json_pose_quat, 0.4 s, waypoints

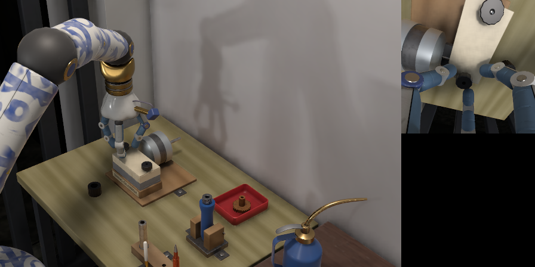R 518 259 91, 0 0 -100, -99 10 0, 38, tips 0 -27 146, 23 13 146, -23 14 146. Base. Camera -40 -891 950, 47 70 -55, 83 -56 0
{"arm": {"position": [0.518, 0.259, 0.091], "rotation": [0.000, 0.669, -0.743, -0.001], "gripper": 0.038, "thumb": [0.000, -0.027, 0.146], "index": [0.023, 0.013, 0.146], "middle": [-0.023, 0.014, 0.146]}, "base": [0.000, 0.000, 0.000]}

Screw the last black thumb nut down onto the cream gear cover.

{"arm": {"position": [0.475, 0.258, 0.091], "rotation": [0.001, 0.671, -0.742, -0.001]}}
